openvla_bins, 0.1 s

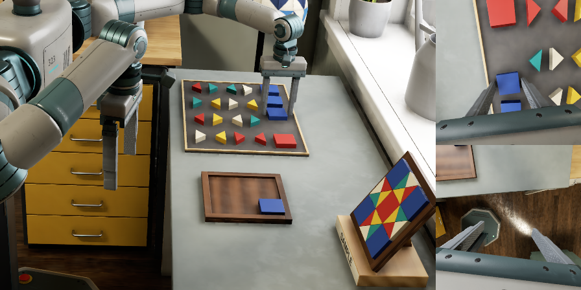R -192 40 1430, -8 87 48, -16 47 -87, 128. L 177 -104 2170, -8 87 48, -99 -1 -14, 69. Camera 967, 8 -87 -48

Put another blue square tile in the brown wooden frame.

128 128 128 128 128 128 255 128 128 128 128 128 128 88
